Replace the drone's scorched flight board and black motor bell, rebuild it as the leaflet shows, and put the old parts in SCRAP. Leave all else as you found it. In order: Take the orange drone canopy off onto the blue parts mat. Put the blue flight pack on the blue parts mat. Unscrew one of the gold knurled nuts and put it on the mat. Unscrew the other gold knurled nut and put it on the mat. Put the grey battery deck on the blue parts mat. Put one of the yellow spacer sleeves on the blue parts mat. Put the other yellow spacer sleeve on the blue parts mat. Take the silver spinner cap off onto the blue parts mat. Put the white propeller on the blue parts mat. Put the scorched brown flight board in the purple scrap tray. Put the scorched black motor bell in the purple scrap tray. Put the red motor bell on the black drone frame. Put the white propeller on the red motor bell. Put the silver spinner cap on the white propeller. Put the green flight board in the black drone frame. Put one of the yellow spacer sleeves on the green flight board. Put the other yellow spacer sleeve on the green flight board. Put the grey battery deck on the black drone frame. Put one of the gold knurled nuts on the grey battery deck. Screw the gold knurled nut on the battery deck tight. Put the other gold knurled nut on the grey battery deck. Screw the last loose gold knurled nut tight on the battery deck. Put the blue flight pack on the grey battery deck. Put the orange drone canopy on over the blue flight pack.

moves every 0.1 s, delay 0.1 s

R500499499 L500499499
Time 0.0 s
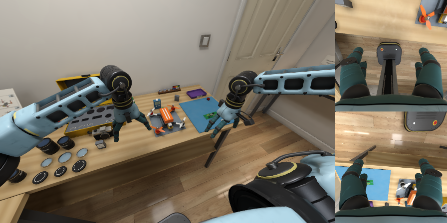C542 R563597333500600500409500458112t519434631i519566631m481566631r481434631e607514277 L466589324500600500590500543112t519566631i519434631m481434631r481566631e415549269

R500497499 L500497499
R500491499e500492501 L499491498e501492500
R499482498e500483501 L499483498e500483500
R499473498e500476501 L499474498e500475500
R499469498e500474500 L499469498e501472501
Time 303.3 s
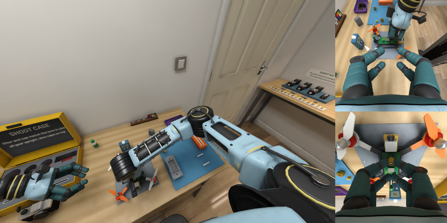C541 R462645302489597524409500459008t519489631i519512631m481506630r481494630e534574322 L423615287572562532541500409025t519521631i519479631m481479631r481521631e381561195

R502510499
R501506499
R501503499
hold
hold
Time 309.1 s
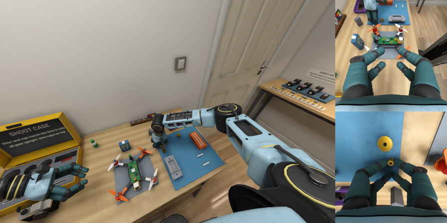C542 R490656350496600508409500459011t519486631i519513632m481509631r481494631e560573325 L423615287572562532541500409025t519521631i519479631m481479631r481521631e381561195

Rm500495500
Rt500503499i500494498m500496498r500506498
Rt500507498i500489496m500492495r500511495
R501495500m500492495
R501486500t500507498i500490496m500491496r500511495
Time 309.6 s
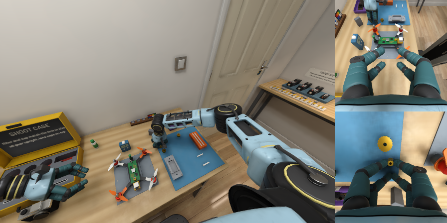C542 R490656350496600508409500459008t519487631i519511631m481507631r481495631e560573325 L423615287572562532541500409025t519521631i519479631m481479631r481521631e381561195

R499476498500499500500m500491496r500510495
R496469495500496500500e501484504
R487467489500491500500
R475470480500485500500
R464476471500478499500
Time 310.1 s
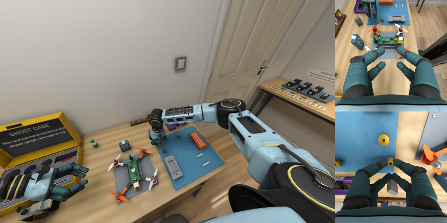C542 R487645348496600508412500453007t519487631i519511631m481507631r481496631e561568326 L423615287572562532541500409025t519521631i519479631m481479631r481521631e381561195

R457481466500473500500
R453484463500469500500
R452485462500467500500
R452486461500467500500e456497495
R452487462500469500500e457494493
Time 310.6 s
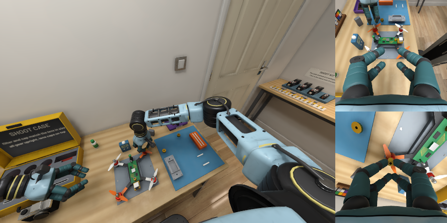C542 R467637333494600506440501420007t519487631i519511631m481507631r481496631e547566326 L423615287572562532541500409025t519521631i519479631m481479631r481521631e381561195

R457492466500474501500
R464500471500480501500
R475509479499486501500
R487514488499491501500
R496513495
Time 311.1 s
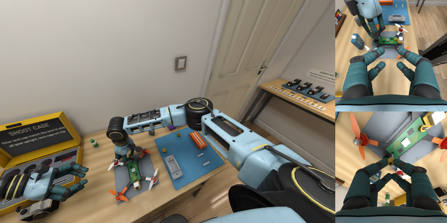C541 R451636320492600503470500405007t519487631i519511631m481507631r481496631e531565323 L423615287572562532541500409025t519521631i519479631m481479631r481521631e381561195

R500508499500498501500
hold
hold
hold
R502504499
R503508498
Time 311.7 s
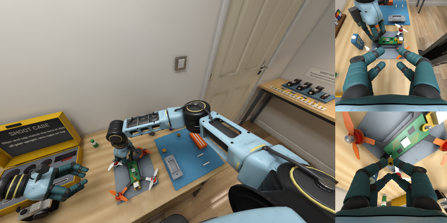C541 R450639320491600502473500404007t519487631i519511631m481507631r481496631e529567321 L423615287572562532541500409025t519521631i519479631m481479631r481521631e381561195

R503512498
R502513499
R502513499
R502513499
R502512500
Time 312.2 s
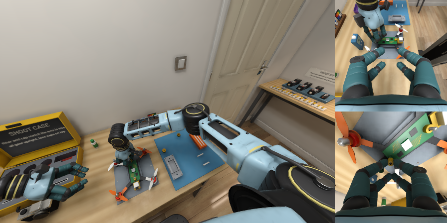C541 R450644319491600502473500404007t519487631i519511631m481507631r481496631e529570321 L423615287572562532541500409025t519521631i519479631m481479631r481521631e381561195

R502512500
R501509500
hold
hold
hold
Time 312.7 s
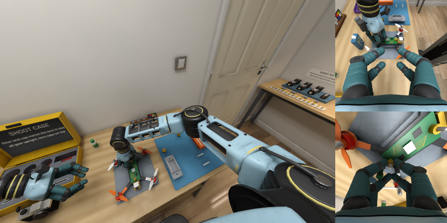C542 R450648319492600502473500404007t519487631i519511631m481507631r481496631e529572320 L423615287572562532541500409025t519521631i519479631m481479631r481521631e381561195

Rt500505498i500493497m500493497r500507496
R502500500500501500500t500502499i500498499m500498499r500502499
Rt500499500i500501500m500501500r500499500
R501500499500500500500t500497500i500503500m500503500r500497500
R501499499t500495500i500505500m500505500r500495500
Rt500491500i500509500m500510500r500487500
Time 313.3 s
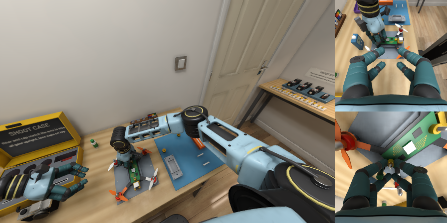C542 R450649319492600502472500404011t519486631i519513631m481509631r481494631e529572320 L423615287572562532541500409025t519521631i519479631m481479631r481521631e381561195

Rt500495500i500506500r500488500
Rt500499500m500507500
hold
Rt500501500
Rr500499500
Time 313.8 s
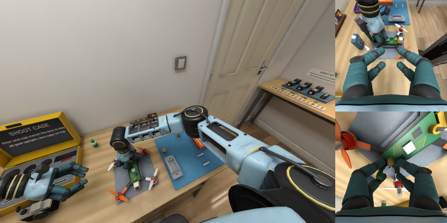C541 R450648319492600502473500404023t519481631i519520631m481519631r481481631e528572320 L423615287572562532541500409025t519521631i519479631m481479631r481521631e381561195

R501498500t500494500i500506500m500506500r500494500
R501492500t500482500i500517500m500518500r500482500
R502485499t500481500i500519500m500519500r500480500
R504477499500501500500
R508473498500503500500e505486506
R520476498500507499500e516485509
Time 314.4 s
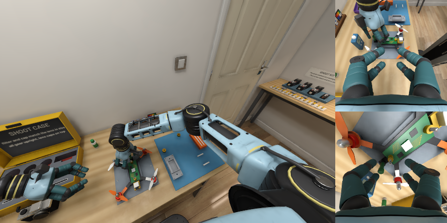C541 R451643319492600502472500404060t519462631i519537631m481537631r481462631e529570321 L423615287572562532541500409025t519521631i519479631m481479631r481521631e381561195

R534482497500512499500e528487512
R549492495499518498500m500501500
R558499494499522498500
R562503494498526497500
R563505494498528497500
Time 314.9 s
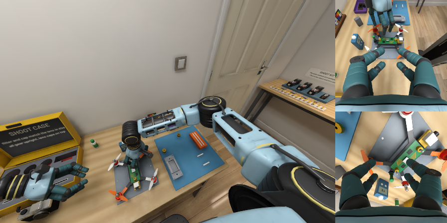C542 R468638318494600504451500413062t519461631i519539631m481539631r481460631e543566326 L423615287572562532541500409025t519521631i519479631m481479631r481521631e381561195

R563506494497530497500
R564506494497530497500
R563506494497528497500e554498493
R562507494497525498500e552496489
R555509494498521498500
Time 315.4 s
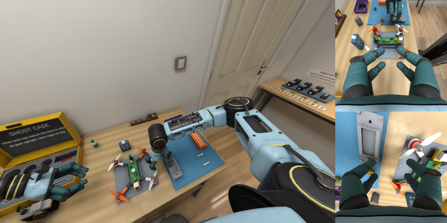C542 R495640315498600502419500442063t519461631i519539631m481539631r481460631e567566326 L423615287572562532541500409025t519521631i519479631m481479631r481521631e381561195

R546511495498516498500
R532512496499511498500
R519512498499507499500
R509509499
hold
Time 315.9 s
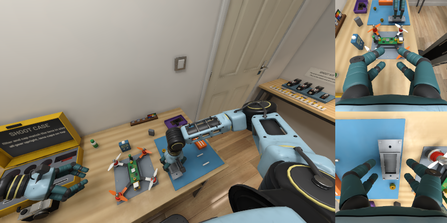C541 R510645314500600500409500460063t519461631i519539631m481539631r481460631e582566321 L423615287572562532541500409025t519521631i519479631m481479631r481521631e381562195

hold
hold
R500507501500499500500
R500514502
R500518502500499500500
R500516501
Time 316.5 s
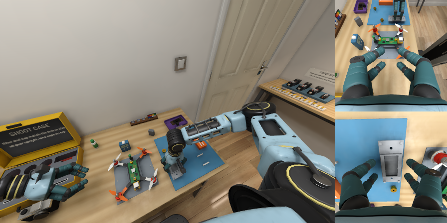C541 R511648314500600500409500459063t519461631i519539631m481539631r481460631e582567321 L423615287572562532541500409025t519521631i519479631m481479631r481521631e381561195

R500511499
R501505499
R501501499
hold
hold
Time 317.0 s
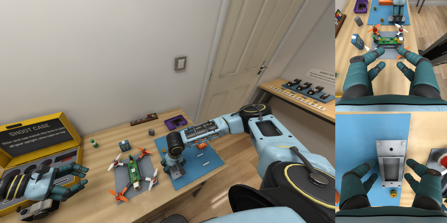C541 R510653315500600500409500459063t519461631i519539631m481539631r481460631e581569320 L423615287572562532541500409025t519521631i519479631m481479631r481521631e381561195

Rt500512500i500488500m500488500r500512500
hold
Rt500501500i500498500m500498500r500502500
Rt500502499i500494499m500494499r500505499
Rt500504499i500493498m500493498r500506498
Rt500507499i500491498m500491498r500509498
R501495500i500492499
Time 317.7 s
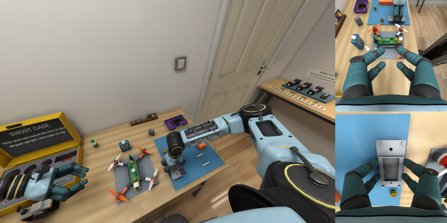C541 R510652315500600500409500459048t519468631i519532631m481531631r481468631e581569320 L423615287572562532541500409025t519521631i519479631m481479631r481521631e381562195

R501487500m500492499r500508499
R497478499t500506499i500491499m500491499r500509499
R490472498t500507499i500490498m500490498r500510498
R477471496i500488498m500488498r500512498
R463476494t500508499i500487498m500487498r500513498
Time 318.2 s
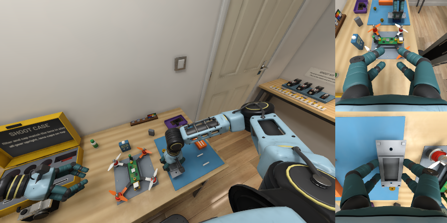C541 R508645314500600500409500459046t519469631i519531631m481531631r481469631e581567321 L423615287572562532541500409025t519521631i519479631m481479631r481521631e381562195

R451482493t500509498i500485497m500485497r500514497e451499515
R443487493t500510498i500484497m500484497r500516497e442501513
R441489492e440501509
R441490491e441502504
R441490491
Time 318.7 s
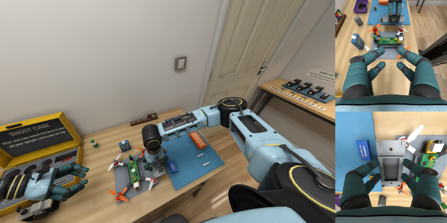C542 R486638312501600500409501459045t519469631i519531631m481531631r481469631e561567326 L423615287572562532541500409025t519521631i519479631m481479631r481521631e381561195

R442491492
R446495493
R455503494
R468510495
R483514497
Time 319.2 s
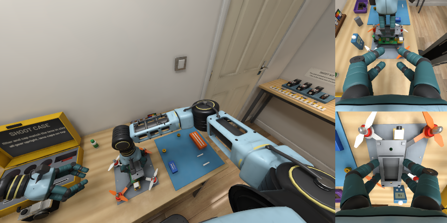C541 R462636309501600500409501459045t519469631i519531631m481531631r481469631e537568324 L423615287572562532541500409025t519521631i519479631m481479631r481521631e381561195

R494513499
R499508500
hold
hold
hold
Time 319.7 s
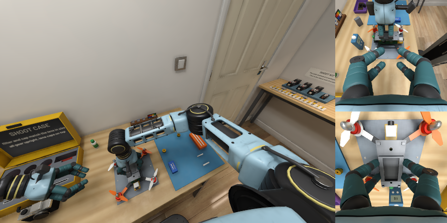C541 R459641308500600500409500459045t519469631i519531631m481531631r481469631e533571322 L423615287572562532541500409025t519521631i519479631m481479631r481521631e381561195

R502503499
R502508498
R502511498
R501512499
R501511500
R501510500
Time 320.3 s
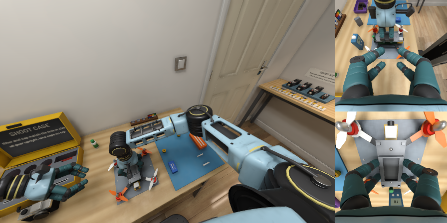C541 R459644308500600500409500459045t519469631i519531631m481531631r481469631e532573321 L423615287572562532541500409025t519521631i519479631m481479631r481521631e381561195

hold
hold
hold
Rt500508499i500488498m500487498r500512498
R501500499500501500500t500503499i500496499m500496499r500504499
Rt500499500i500501500m500501500r500499500
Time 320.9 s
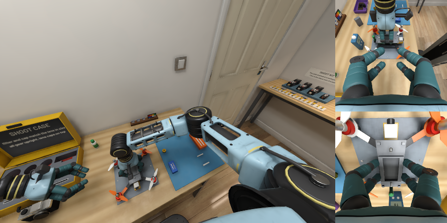C541 R459647308500600500409500459046t519469631i519531631m481531631r481469631e532574321 L423615287572562532541500409025t519521631i519479631m481479631r481521631e381561195

R501499499500500500500t500497500i500503500m500503500r500497500
R502493500t500495500i500505500m500505500r500495500
R502485501t500492500i500508500m500508500r500492500e502490504
R507477505r500494500
R514475512t500497500i500504500m500504500
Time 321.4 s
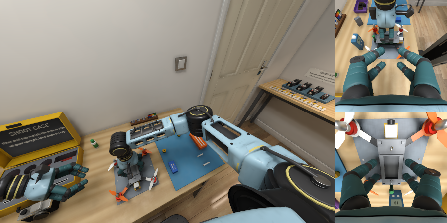C541 R459643308500600500409500459059t519462631i519537631m481537631r481463631e533572321 L423615287572562532541500409025t519521631i519479631m481479631r481521631e381561195

R525481523500500501500
R535490533501500501500
R542498540
R544502543501500500500
R545504544501500500500e541493504
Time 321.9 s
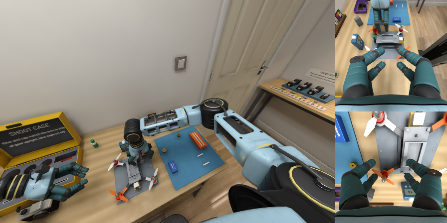C542 R472637321499600501409499459063t519461631i519539631m481539631r481461631e545568326 L423615287572562532541500409025t519521631i519479631m481479631r481521631e381561195

R545505544502500500500
R546505544
R546505544502500500500
R546505544502500500500
R545505544502500501500
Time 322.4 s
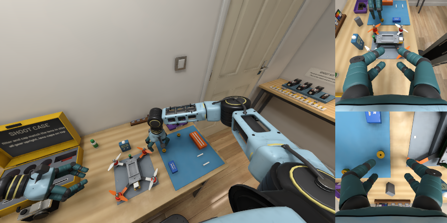C542 R491640340498600503409500459063t519461631i519539631m481539631r481461631e564565326 L423615287572562532541500409025t519521631i519479631m481479631r481521631e381561195

R546505544
R545505543502501501500e524496494
R545505543e520496494
R543505542502500500500e515497495
R539508537502500500500
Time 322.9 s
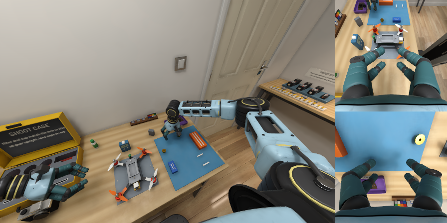C542 R510642360497600505409499459063t519461631i519539631m481539631r481461631e576565323 L423615287572562532541500409025t519521631i519479631m481479631r481521631e381562195

R532510530
R521513519
R511513510
R504510503
hold
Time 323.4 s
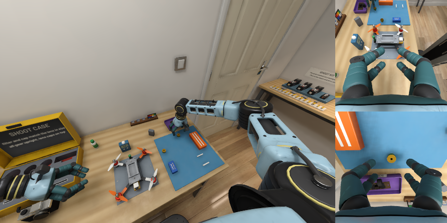C542 R521648370497600506409499459063t519461631i519539631m481539631r481461631e579566322 L423615287572562532541500409025t519521631i519479631m481479631r481521631e381561195

hold
hold
R499501500t500507500i500494500m500494500r500506500
R498504501t500513500i500488500m500488500r500512500
R497507502i500488500m500488500r500512500
R497509502i500492500m500492500r500508500
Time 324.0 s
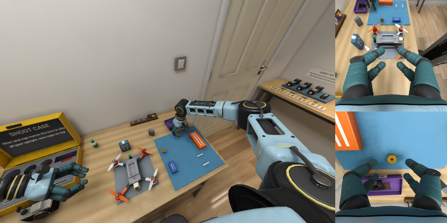C542 R521649371497600506409500459053t519466631i519535631m481535631r481465631e578567322 L423615287572562532541500409025t519521631i519479631m481479631r481521631e381561195

R498510500t500503500i500494499m500494499r500506499
R500511500t500503500i500496500m500496500r500504500
R501510499501499500500i500495499m500495499r500504499
R501508499t500507499i500489498m500489498r500510498
R501506499t500501500i500498500m500498500r500502500
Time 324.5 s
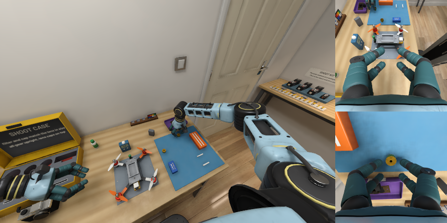C542 R520654372497600506409500459034t519475631i519525631m481525631r481475630e576569322 L423615287572562532541500409025t519521631i519479631m481479631r481521631e381561195

R500505499t500505499i500492499m500492499r500508499
Rt500498501i500504501m500504501r500497501
Rt500498501r500497501
hold
Rr500497501
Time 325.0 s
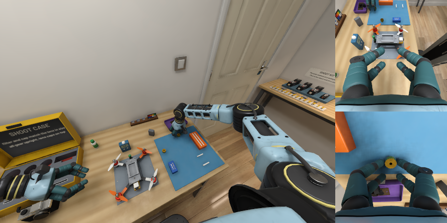C542 R520656372497600507409500459028t519478631i519521630m481521630r481479630e575570322 L423615287572562532541500409025t519521631i519479631m481479631r481521631e381561195

hold
Rt500505500i500495500m500496500r500504500
Ri500491500m500491500
Rt500505500i500496500m500496500r500505500
Rt500505500i500496500m500496500r500504500
Rt500501500i500501500m500496500r500504500
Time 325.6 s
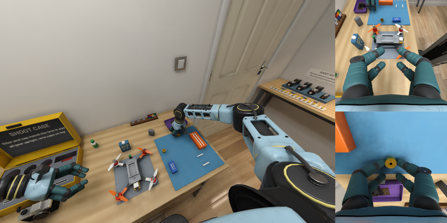C542 R520656372497600507409500459021t519481631i519518631m481518631r481480631e575570322 L423615287572562532541500409025t519521631i519479631m481479631r481521631e381561195

Rr500504500
Rt500504499i500495499m500497499r500503499
Rt500509497i500487496m500491496r500510496
Rt500513495i500480492m500485493r500516493
Rt500513494i500480491m500485493r500515493
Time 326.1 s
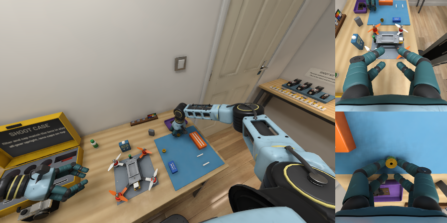C542 R520656372497600507409500459019t519483631i519518631m481513630r481486630e575570322 L423615287572562532541500409025t519521631i519479631m481479631r481521631e381561195

R501498499t500514495i500479492
R500491498m500492497r500508497
R498482496500499500500t500513496
R490477487500497500500
R481476475500494500500e501489503
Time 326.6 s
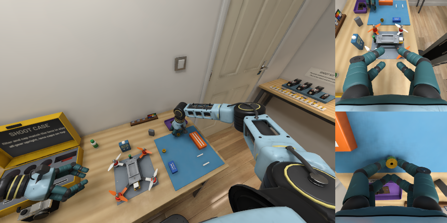C542 R520653371497600507409500459018t519484631i519518631m481506627r481494627e576569322 L423615286572562532541500409025t519521631i519479631m481479631r481521631e381561194

R471480464500491500500
R465485456499489500500
R461489453499487500500
R460490452499486500500
R459491451500485500500
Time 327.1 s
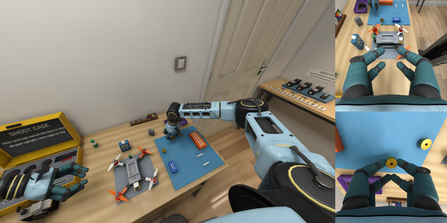C542 R507645357496600507415500447018t519484631i519518631m481506627r481494627e576566323 L423615287572562532541500409025t519521631i519479631m481479631r481521631e381561195

R460491451500484500500e477500506
R460491451500484500500e473500506
R460491451499483500500e469499506
R460491451499483500500e466500505
R460491451499484500500e463502503
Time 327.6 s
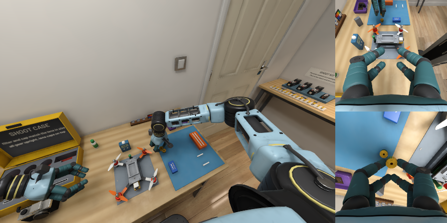C542 R489641335495600506430501428018t519484631i519518631m481506627r481494627e565566326 L423615287572562532541500409025t519521631i519479631m481479631r481521631e381561195

R460491451500485500500e460503501
R461491451500485501500e458502499
R461492452500486501500e457501497
R462492453499488501500
R466495458499490500500
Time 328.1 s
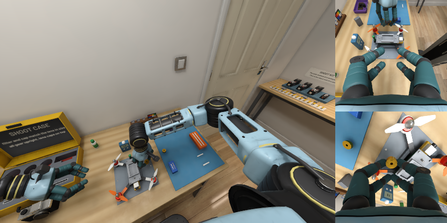C542 R471638314494600505449501414018t519484631i519518631m481506627r481494627e548566326 L423615287572562532541500409025t519521631i519479631m481479631r481521631e381561195

R472499464499492500500
R481505475
R490509485500497501500
R497508493i500478491
hold
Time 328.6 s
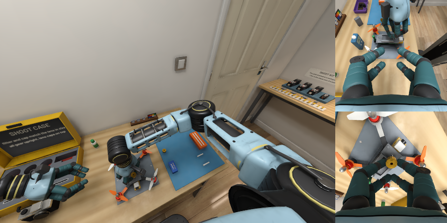C541 R460638300494600503459501409018t519484631i519518631m481506627r481494627e534568323 L423615287572562532541500409025t519521631i519479631m481479631r481521631e381561195

hold
R501500500
hold
R501500500
R502503500
R503508501
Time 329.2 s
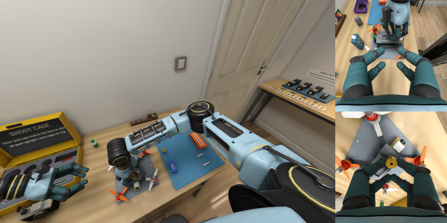C541 R459639300494600503460500408017t519484631i519518631m481506627r481494627e533569323 L423615287572562532541500409025t519521631i519479631m481479631r481521631e381561195

R503511501
R502510501
R501506500
R501503499
hold
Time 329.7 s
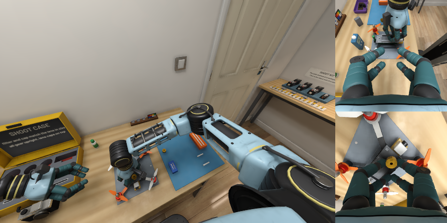C541 R459643300494600503460500409017t519484631i519518631m481506627r481494627e533571322 L423615287572562532541500409025t519521631i519479631m481479631r481521631e381561195

hold
hold
R502500502500514500500
R503500503499527501500
R505500504499537501500
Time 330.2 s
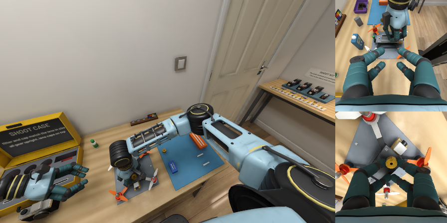C541 R460643300494600504452500412017t519484631i519518631m481506627r481494627e533571322 L423615287572562532541500409025t519521631i519479631m481479631r481521631e381561195

R505500504500540500500e502505499
R506501504500541500500e501504499
R506501503500540500500e501504499
R507500503500540500500
R507500502500540500500
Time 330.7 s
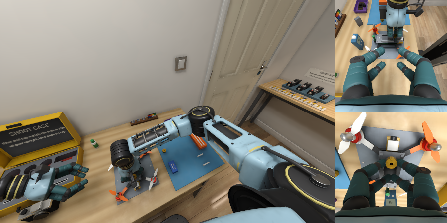C541 R462643302497600506411500455017t518484631i519517631m481506627r481494627e535573322 L423615287572562532541500409025t519521631i519479631m481479631r481521631e381561195

R507500501500540500500
R507501501500540500500
R507500500500540500500
R507500499500538500500
R505501500500527500500e501503499
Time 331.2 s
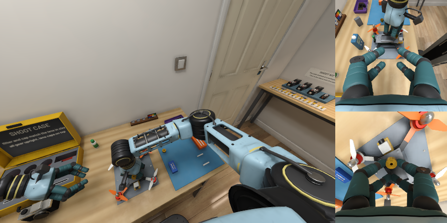C541 R464643302501600506401500514017t518484631i519517631m481506627r481494627e536577321 L423615287572562532541500409025t519521631i519479631m481479631r481521631e381562195

hold
hold
hold
hold
R502500500501500500500t500507498i500489496m500496498r500504498
R502500500501501500500t500501500i500501500m500499500r500499500
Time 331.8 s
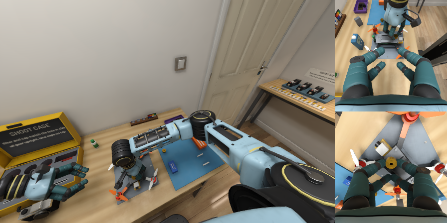C541 R465644303502600506405500531017t518484631i519517631m481506627r481494627e536578321 L423615287572562532541500409025t519521631i519479631m481479631r481521631e381562195

Rt500498500i500502500m500502500r500498500
R501500500500499500500t500496500i500504500m500504500r500496500
R501497500
R501493500
R501488500
